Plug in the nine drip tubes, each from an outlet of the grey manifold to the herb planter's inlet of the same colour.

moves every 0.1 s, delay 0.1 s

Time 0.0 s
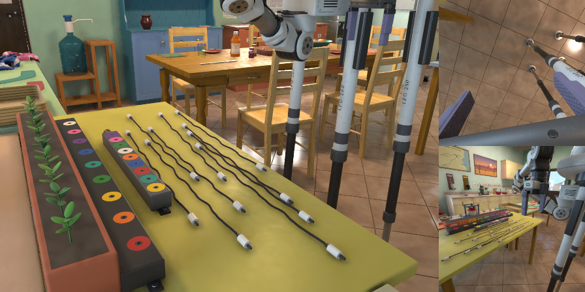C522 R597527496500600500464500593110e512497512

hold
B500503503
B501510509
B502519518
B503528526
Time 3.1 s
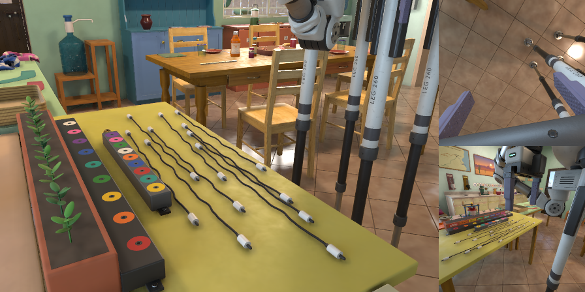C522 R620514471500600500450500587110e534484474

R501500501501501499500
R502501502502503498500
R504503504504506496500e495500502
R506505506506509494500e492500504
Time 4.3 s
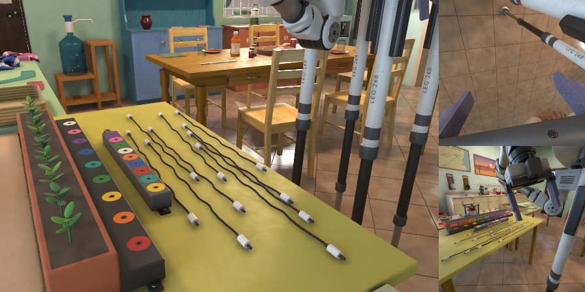C522 R633515480544585530508463593110e521486482

R519482496530537484500e477507520
R517477488533539484500e476507522
R514474479537540483500e477507524
R509471468540541482500e476507526
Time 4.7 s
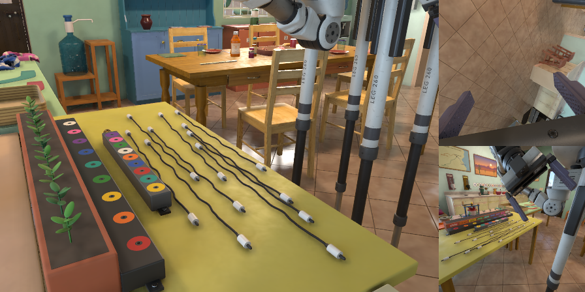C522 R640506476578555529537421549110e511489491

R500471458542542481500
R490471448544543479500
R478475440546543477500
R465481434547543475500
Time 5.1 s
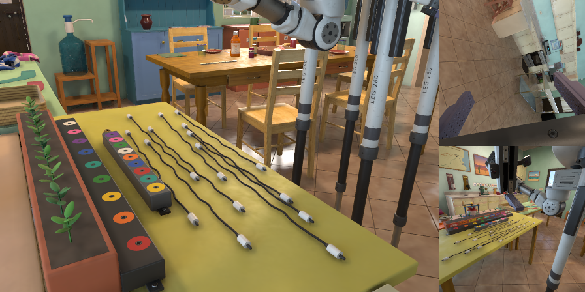C522 R637494454598519496517406469110e502492504

R452489431547542473500
R438498431546542471500
R426509436544542468500
R416519444541542467500e487509535
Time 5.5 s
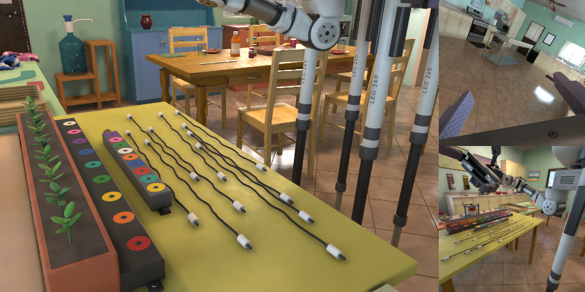C522 R612493426582501443450454427110e495495518

R408529454539542466500e490506535
R404536467535542466500e492504535
R403544482532542466500e493505534
R405549496528542468500e495505533
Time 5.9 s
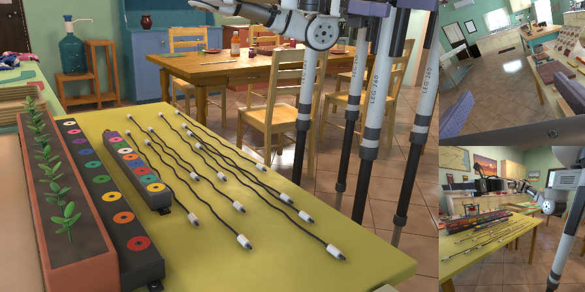C522 R572508411537512408409524466110e491498533

R410551508525541470500e497504530
R417551519521539472500e499502529
R425549528518538475500e499503527
R435547535516536478500e500504524
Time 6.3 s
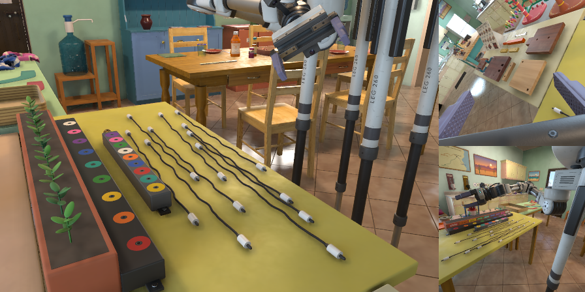C522 R537530417492537408427561531110e490500546

R445543539514533481500e501503522
R454538540512530484500e501502520
R463532539510526487500e502501517
R471527536509522490500e502501514
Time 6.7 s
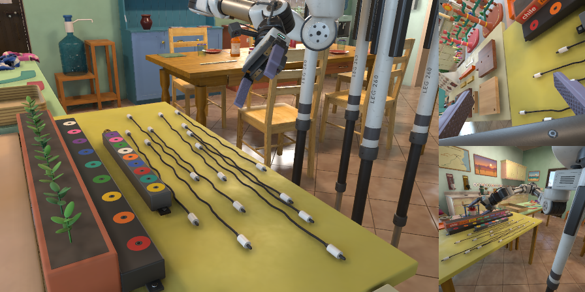C522 R516547434467559426466566567110e490502555

R478521531507519492500e502501510
R484516525505515494500e502500508
R490511518504510496500
R494506510503506498500
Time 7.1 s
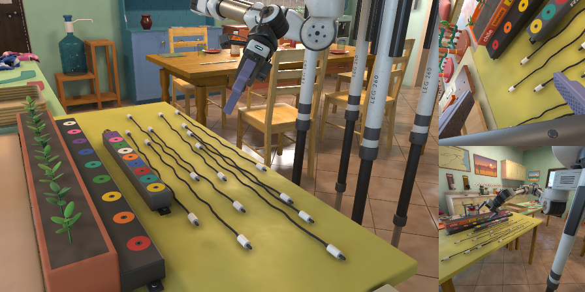C522 R509554445458568440489562578110e491503560

R498502503
hold
hold
hold
R495506496500501498460
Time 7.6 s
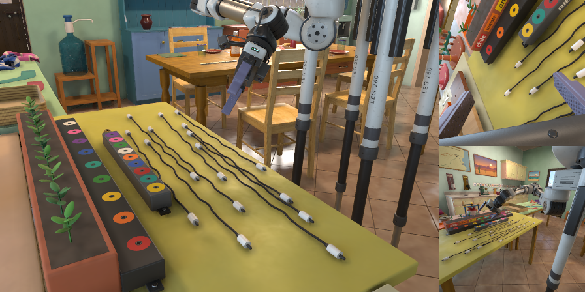C522 R508555446457569442491561579110e491502559

R490513491500502495460
R485519486499506486460
R483523483499511477500e494524492
R482525483500513472500e495525490
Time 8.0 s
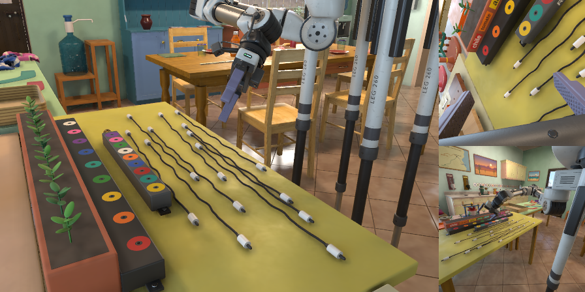C522 R503561441464574444505562579102e489510557

R483524484500514471460e495530492
R484523484499514470460e496534493
R484523484499514470460e497532491
R484524485500514470460e499534488
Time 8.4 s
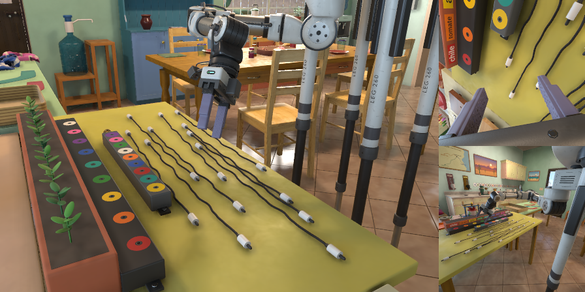C522 R496571434488585449546550574064e487523553

R484524484499514470467e500534487
R485524484499515470500
R484525485499515470500
R484525485499512474500
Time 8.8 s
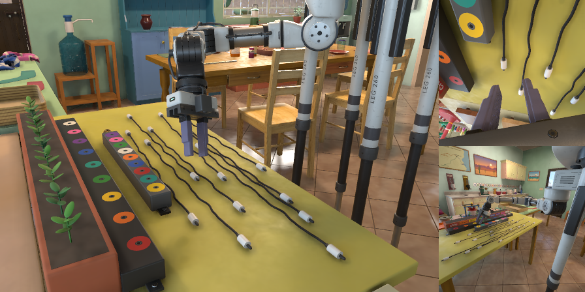C522 R490582427516585449577522560030e488538547

R485526486499510479500
R489521488500506488500
R492515491
R495507496500501500500
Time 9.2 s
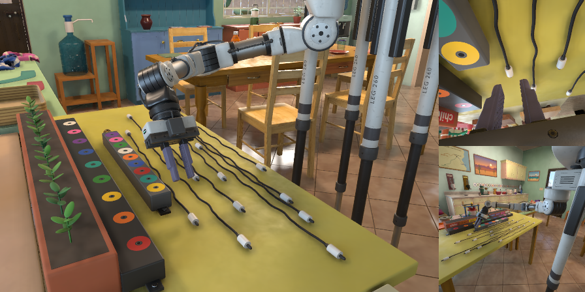C522 R484591422531578446586500550023e490547540

R498502499
R499500500500500500500
R500500500
hold
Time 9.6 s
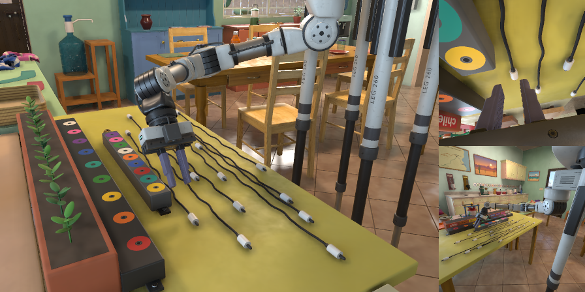C522 R483593421531578446587500550023e490548540

R501500499
R503504495500501500500
R507510489e501501492
R512517483500502500500e501502487
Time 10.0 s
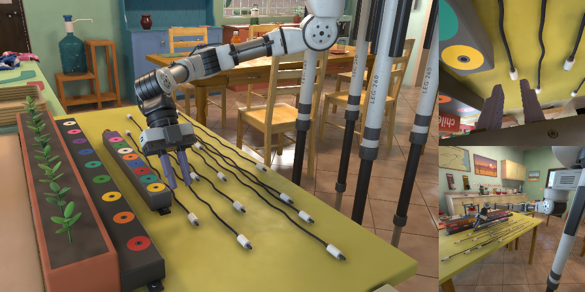C522 R485594419531578446587500549023e490548538

R514522478500504500500e503507484
R513523480
R509519485500502500500
R504513491
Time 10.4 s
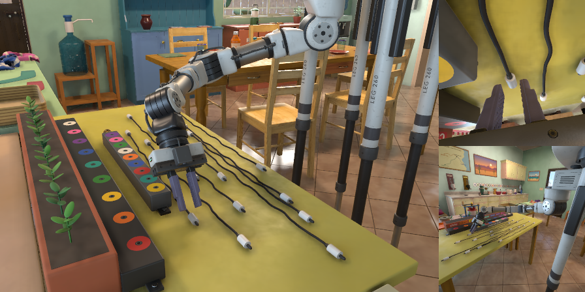C522 R490603411529578445589500546023e492551532

R502508495
R501504498
hold
R500500500
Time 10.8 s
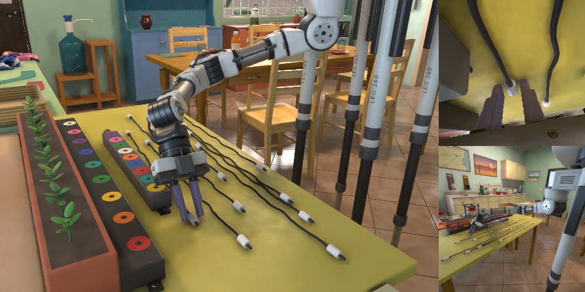C522 R491606410529578445589500546023e492553531

R500500500500500500477
hold
hold
hold
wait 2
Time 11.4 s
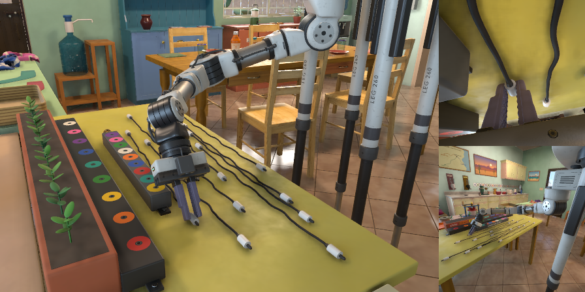C522 R491606409529578445589500546013e492553531

R500491501
R500481502501499502500
R498471505503493509500e492472499
R497467508507487517500
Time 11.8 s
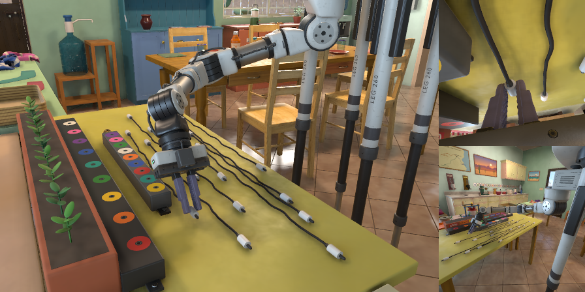C522 R490599411526581447587504549013e490547531

R496468511509483523500
R495474513510482526500
R494479514510481527500
R493482516511481527500e498461495
